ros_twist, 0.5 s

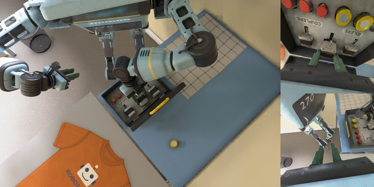R 332 -189 985, -49 49 -72, 70 71 1, 25. L 449 98 885, 37 27 -89, -59 81 -1, 42. Base. Camera 751 135 1829, -33 -4 -94, 8 99 -7

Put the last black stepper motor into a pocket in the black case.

right_twist: {linear: {x: 0.000, y: 0.000, z: 0.000}, angular: {x: 0.00, y: 0.00, z: 0.00}}
right_gripper: {position: 0.025}
left_twist: {linear: {x: 0.000, y: 0.002, z: -0.022}, angular: {x: 0.00, y: 0.02, z: 0.01}}
left_gripper: {position: 0.032}
cmd_vel: {linear: {x: 0.000, y: 0.000}, angular: {z: 0.000}}
